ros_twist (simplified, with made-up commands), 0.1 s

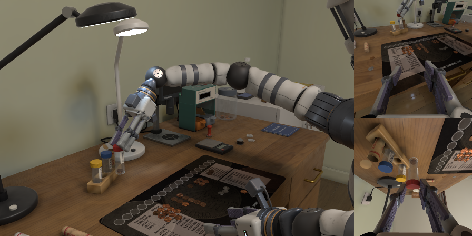R 608 -365 144, 54 45 -71, -63 77 1, 32. L 419 -26 75, 28 -84 -47, -95 -31 0, 55. Camera 641 505 474, -21 -93 -29, -97 22 0

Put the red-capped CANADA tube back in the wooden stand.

right_twist: {linear: {x: 0.108, y: -0.070, z: -0.014}, angular: {x: 0.00, y: 0.00, z: 0.00}}
right_gripper: {position: 0.024}
left_twist: {linear: {x: 0.000, y: 0.000, z: 0.000}, angular: {x: 0.00, y: 0.00, z: 0.00}}
left_gripper: {position: 0.055}
